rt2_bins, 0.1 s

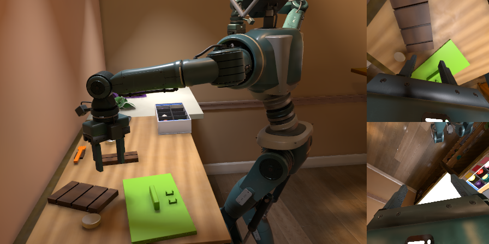R 296 -293 1160, 0 0 -100, 0 100 0, 110. L 189 676 964, 0 0 -100, -16 -99 0, 56. Base. Camera -413 1197 1332, 54 -78 -32, -82 -57 -2

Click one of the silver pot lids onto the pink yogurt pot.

0 128 128 128 128 128 128 0 122 145 128 128 128 128 125 128 128 128
